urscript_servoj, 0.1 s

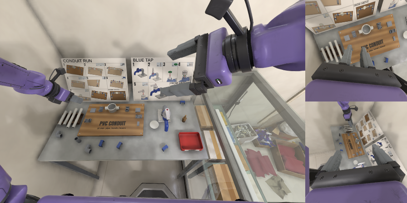R joints 143 61 83 128 111 59 -32, 371 -37 495, 37 73 -58, 91 -17 37, 94. L joints 153 7 -27 110 60 -42 99, 515 394 213, 40 -18 -90, -44 -90 -2, 28. Torso joints 828. Base. Camera 127 2 677, 64 2 -77, 2 -100 0
servoj([2.4993, 1.0601, 1.4452, 2.2327, 1.9349, 1.0254, -0.5625]) # right
rq_move(0) # right
servoj([2.6686, 0.1144, -0.4797, 1.9242, 1.0543, -0.7303, 1.7202]) # left
rq_move(178) # left
set_torso([0.828])
set_base([0.000, 0.000, 0.0000])

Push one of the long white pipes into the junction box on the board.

servoj([2.4991, 1.0585, 1.4452, 2.2317, 1.9355, 1.0261, -0.5630]) # right
servoj([2.5500, 0.4438, -0.4369, 1.8128, 1.1819, -0.5169, 1.4916]) # left
rq_move(197) # left
set_base([0.000, 0.000, 0.0005])
